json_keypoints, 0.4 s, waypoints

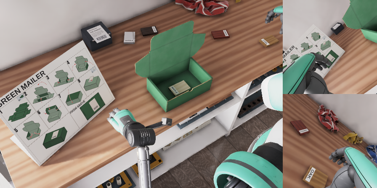R 452 -695 959, 0 1 -100, 97 -26 0, 80, tips 15 -1 124, 21 94 125, 4 94 125, -13 94 122, -27 92 108. L 484 247 1008, 23 -5 -97, -94 25 -24, 79, tips 15 0 124, 21 -94 125, 4 -94 125, -12 -95 122, -28 -96 107. Base. Camera 18 594 1924, 46 -42 -78, -68 -73 -1
{"right": {"points": [452.7, -695.4, 1079.1, 404.2, -681.9, 959.3, 500.5, -707.6, 958.9], "thumb": [15.0, -0.5, 124.5], "index": [20.8, 94.2, 125.4], "middle": [4.4, 94.2, 125.2], "ring": [-12.9, 94.5, 121.8], "little": [-27.1, 92.2, 108.1]}, "left": {"points": [455.7, 253.1, 1124.1, 437.3, 260.0, 995.8, 530.3, 234.9, 1019.4], "thumb": [14.7, 0.4, 124.0], "index": [20.9, -94.0, 125.4], "middle": [4.4, -93.7, 124.8], "ring": [-12.2, -94.6, 121.9], "little": [-27.5, -96.0, 106.6]}, "base": [0.0, 0.0, 0.000]}

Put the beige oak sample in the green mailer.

{"right": {"points": [451.9, -704.2, 1080.0, 404.1, -690.8, 959.9, 500.5, -717.2, 960.2], "thumb": [14.5, -1.0, 124.4], "index": [20.8, 94.3, 125.4], "middle": [4.5, 94.3, 125.2], "ring": [-12.9, 94.7, 121.8], "little": [-27.8, 94.7, 106.9]}, "left": {"points": [455.9, 253.4, 1124.2, 437.1, 260.3, 995.8, 530.5, 235.1, 1019.5], "thumb": [14.8, 0.7, 124.0], "index": [20.9, -94.1, 125.3], "middle": [4.5, -93.9, 124.8], "ring": [-12.1, -94.8, 121.9], "little": [-27.5, -96.1, 106.5]}}
